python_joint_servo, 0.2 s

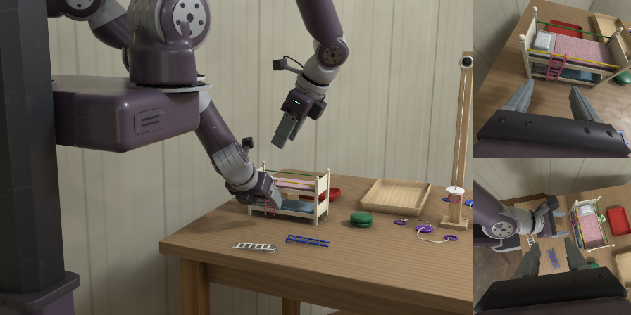R joints 24 19 55 76 -135 -44 -150, 437 -239 237, 13 48 -87, 99 -4 13, 48. L joints -51 75 47 28 -100 38 -39, 509 -156 61, 78 -1 -63, 0 -100 1, 71. Torso joints 865. Base. Camera -737 -705 480, 87 43 -22, 44 -90 0
right.servo_j([0.419, 0.326, 0.962, 1.332, -2.361, -0.767, -2.621])
right.gripper.move(0.048)
left.servo_j([-0.895, 1.301, 0.818, 0.490, -1.747, 0.659, -0.687])
left.gripper.move(0.071)
torso.move(0.865)
base.move(0.000, 0.000, 0.000)

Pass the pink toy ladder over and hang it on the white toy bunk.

right.servo_j([0.418, 0.326, 0.962, 1.332, -2.361, -0.766, -2.621])
left.servo_j([-0.903, 1.096, 0.861, 0.675, -1.614, 0.584, -0.777])
left.gripper.move(0.094)
